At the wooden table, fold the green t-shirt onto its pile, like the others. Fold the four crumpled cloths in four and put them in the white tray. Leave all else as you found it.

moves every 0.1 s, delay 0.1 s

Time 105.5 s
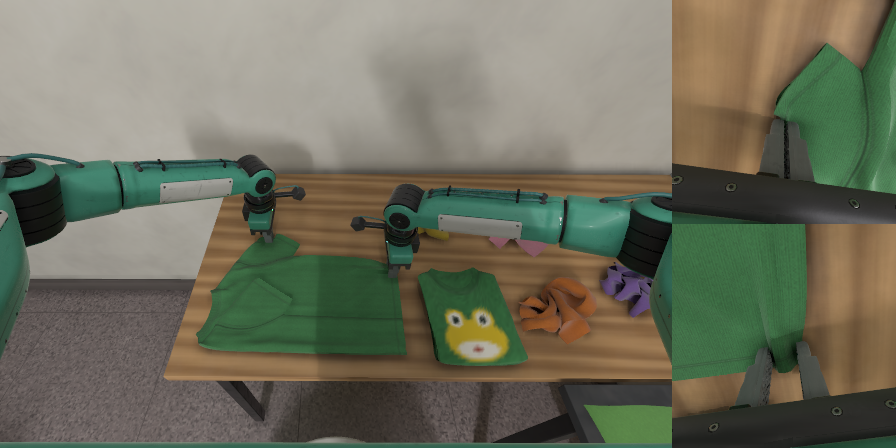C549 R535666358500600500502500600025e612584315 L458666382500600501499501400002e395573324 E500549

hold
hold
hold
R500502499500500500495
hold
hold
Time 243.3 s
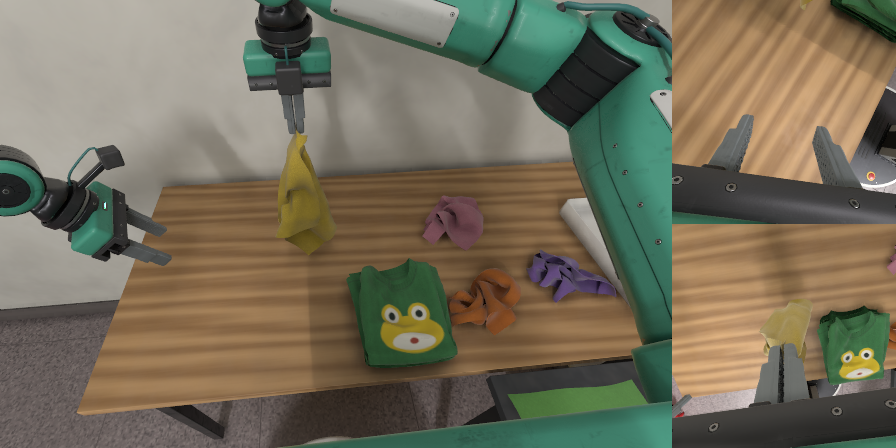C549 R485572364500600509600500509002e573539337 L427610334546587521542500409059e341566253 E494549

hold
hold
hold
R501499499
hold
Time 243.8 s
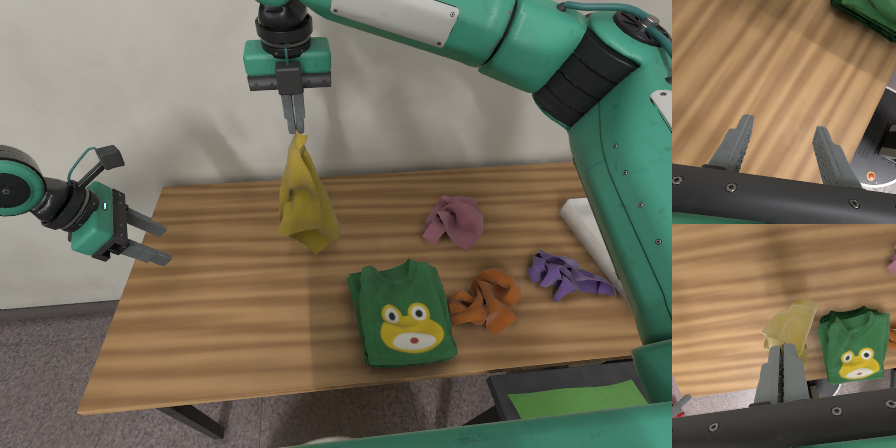C549 R485572364500600509600500509002e573539337 L427610334546587521542500409059e341566253 E494549

hold
hold
hold
hold
hold
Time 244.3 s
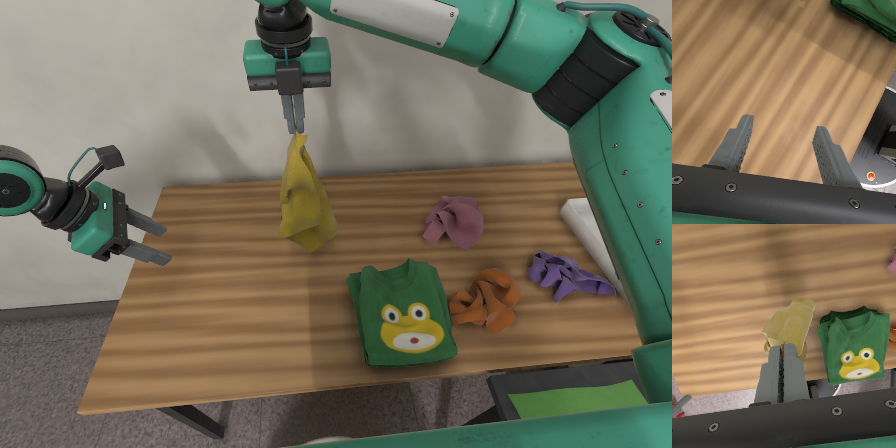C549 R485572364500600509600500509002e573539337 L427610334546587521542500409059e341566253 E494549

hold
hold
hold
hold
hold
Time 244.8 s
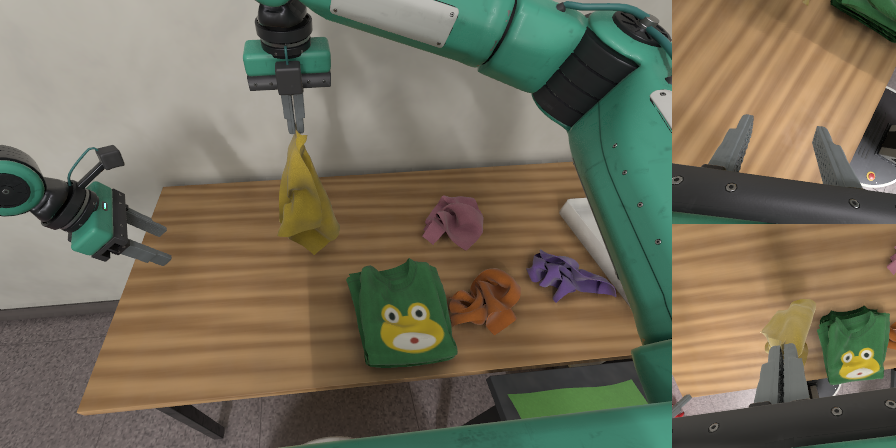C549 R485572364500600509600500509002e573539337 L427610334546587521542500409059e341566253 E494549

hold
hold
hold
hold
hold
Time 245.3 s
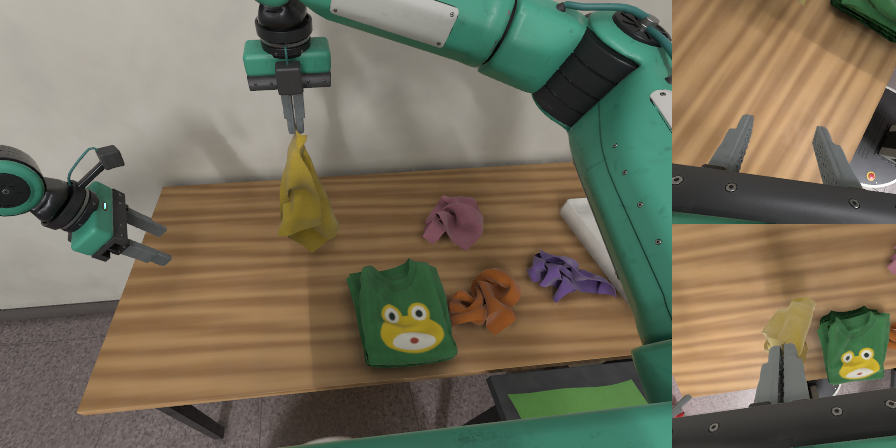C549 R485572364500600509600500509002e573539337 L427610334546587521542500409059e341566253 E494549

hold
hold
hold
hold
hold
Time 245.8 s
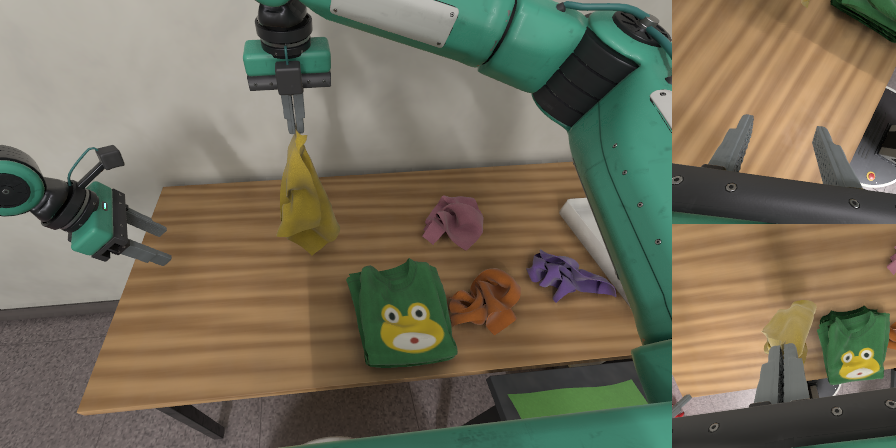C549 R485572364500600509600500509002e573539337 L427610334546587521542500409059e341566253 E494549

hold
hold
hold
hold
hold
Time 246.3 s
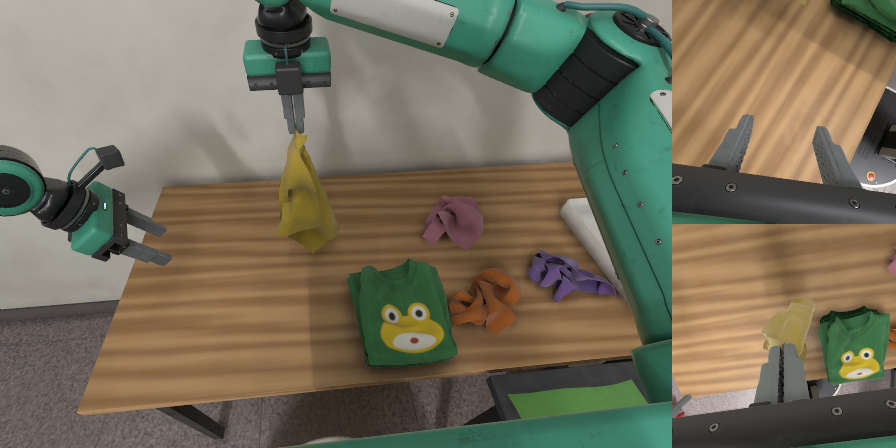C549 R485572364500600509600500509002e573539337 L427610334546587521542500409059e341566253 E494549

hold
hold
hold
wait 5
L503500500503501494497
L505500502505502488500
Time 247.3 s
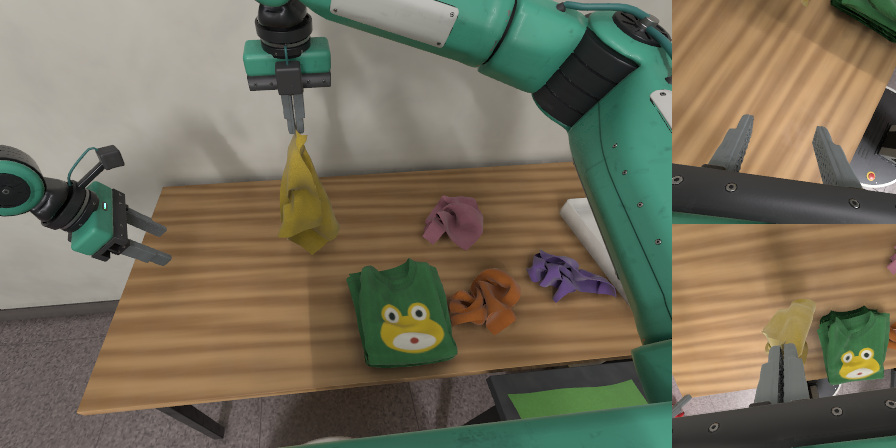C549 R485572364500600509600500509002e573539337 L427610334546586521542500409059e340566252 E494549

L507501504506503485500
L511501507506503484495
L514503510506502484500
L516503511506502485497
L519504512506503485500
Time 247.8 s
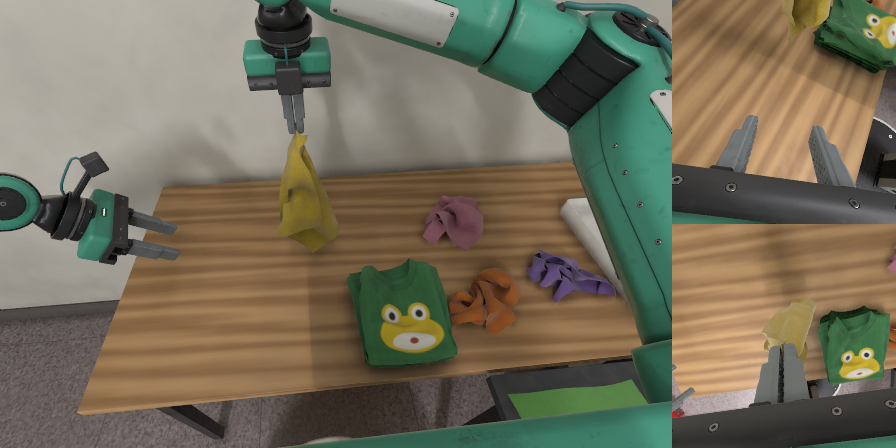C549 R485572364500600509600500509002e573539337 L432611338569568526537498407048e340569249 E494549

L520504514506503485497
L522505515506502485500e506518514
L523505514506502485497e508521515
L524505514506502485500e510526516
L523505513506502485497
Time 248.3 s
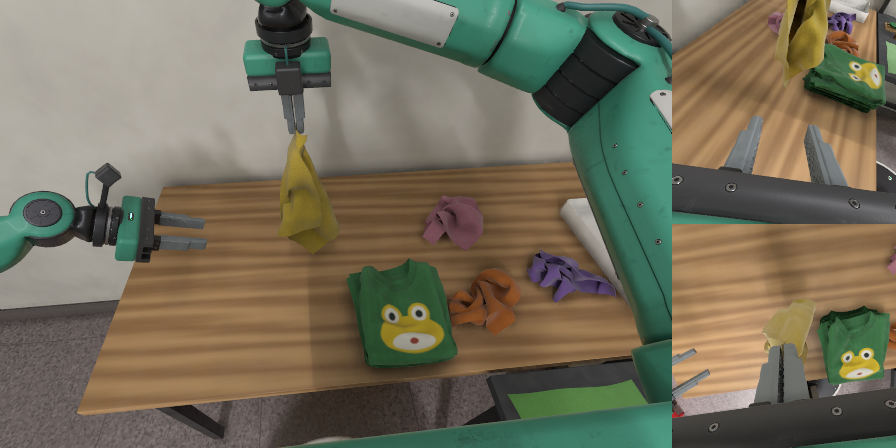C549 R485572364500600509600500509002e573539337 L443614345586544527531498405042e344580255 E494549

L523505512506503485500
L522505511506503485497
L522504510506503485500
L520504507505502486500e522545505
L520504505503501491500e521539504
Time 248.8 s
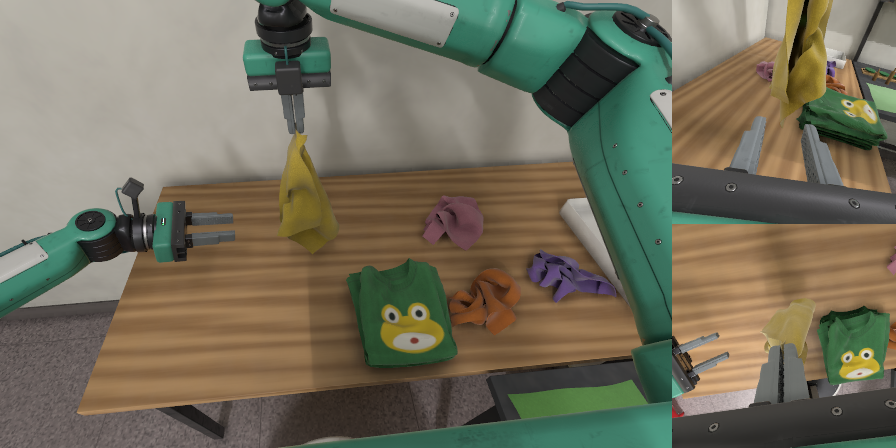C549 R485572364500600509600500509002e573539337 L454617352595516525526499403036e352600260 E494549

L520504504e518527506
L520502504
L519503503500500500497
L515503502501500500497
L511502501
